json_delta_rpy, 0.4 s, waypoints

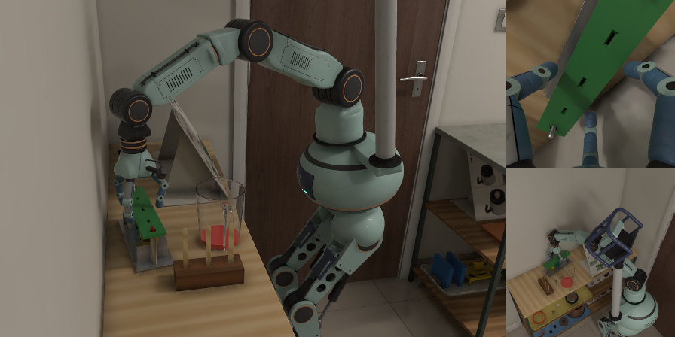R 579 277 105, 0 0 -100, 98 18 0, 86, tips 0 -51 147, 44 26 147, -45 26 147. Base. Camera 576 1390 697, -22 -89 -41, -97 23 3

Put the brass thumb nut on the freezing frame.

{"arm": {"position": {"x": -0.1, "y": -0.1, "z": 17.5}, "rotation": {"roll": 0.0, "pitch": 0.1, "yaw": 0.0}, "thumb": {"thumb_x": 0.0, "thumb_y": 0.0, "thumb_z": -0.3}, "index": {"index_x": -0.4, "index_y": -0.1, "index_z": 0.0}}, "base": {"forward": -0.1, "left": -0.2, "turn_left": 0.0}}
